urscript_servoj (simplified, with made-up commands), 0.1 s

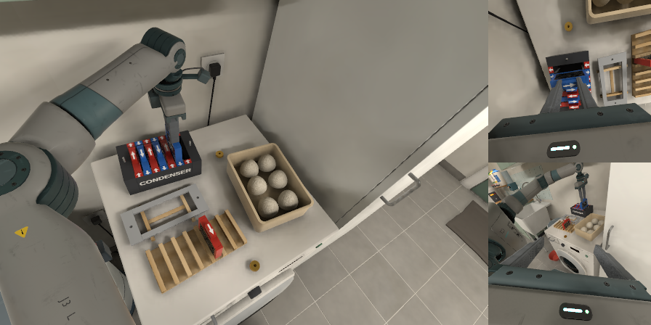R joints 15 65 36 129 -46 86 4, 362 -314 341, 23 87 -43, 85 -40 -34, 128. L joints 101 41 -95 70 94 -92 142, 737 374 163, 7 3 -100, -92 -39 -7, 35. Torso joints 662. Base. Camera 241 261 701, 59 -14 -79, -4 -99 14
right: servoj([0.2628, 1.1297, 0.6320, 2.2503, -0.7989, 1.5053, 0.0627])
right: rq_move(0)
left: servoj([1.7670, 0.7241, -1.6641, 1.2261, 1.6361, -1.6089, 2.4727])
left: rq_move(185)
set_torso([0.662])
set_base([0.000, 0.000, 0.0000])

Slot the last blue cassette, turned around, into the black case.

left: servoj([1.7365, 0.7059, -1.6629, 1.1760, 1.6496, -1.6100, 2.4420])
left: rq_move(207)
set_base([0.000, 0.000, -0.0005])
